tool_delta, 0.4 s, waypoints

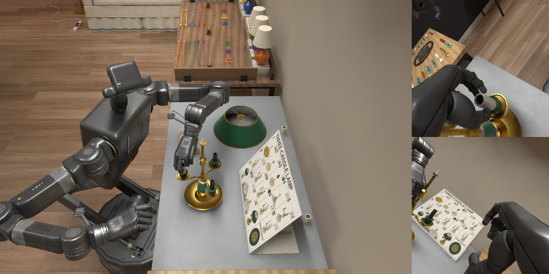R -182 900 571, 62 71 33, 63 -70 33, 37, tips 15 11 113, 15 83 114, 6 44 74, -10 40 66, -21 39 59. L -96 1003 894, -1 100 -2, 39 2 92, 27, tips 15 -26 124, 24 -68 125, 6 -68 125, -10 -41 57, -22 -41 51. Base. Camera 1197, 0 69 73, 100 0 0

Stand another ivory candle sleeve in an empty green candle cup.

R501500500500500500499t500500500m500500500r500500500l501500500 L500500492500500500511t500505500i500495500m500495500r500501506l500501507 B499500500
